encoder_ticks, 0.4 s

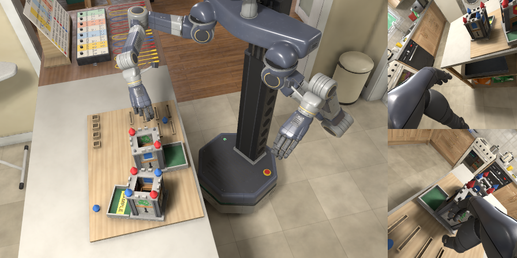R joints 49 95 -89 91 115 -59 -35, 494 -123 184, 0 -1 -100, 32 95 -1, 38, tips 15 20 125, 24 73 125, 6 74 125, -10 40 66, -21 39 60. L joints -78 -66 147 121 90 -113 5, 274 411 280, 0 0 -100, -100 0 0, 96, tips 15 12 123, 21 -106 124, 4 -106 125, -13 -107 122, -28 -104 102. Torso joints 545. Base. Camera 970 745 1219, -41 -49 -77, -74 67 -3
2609,3126,1036,3084,3352,1371,1650,38,15,20,125,24,73,125,6,74,125,-10,40,66,-21,39,60,1165,1294,3719,3426,3072,761,2105,96,15,12,123,21,-106,124,4,-106,125,-13,-107,122,-28,-104,102,545,0,0,2048

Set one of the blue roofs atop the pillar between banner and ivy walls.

2788,3136,912,3349,3174,1563,1895,38,15,21,124,24,74,125,6,74,125,-10,40,67,-21,39,60,1163,1291,3720,3424,3073,762,2107,96,15,12,123,21,-106,124,4,-106,125,-13,-107,122,-28,-104,102,543,0,0,2048
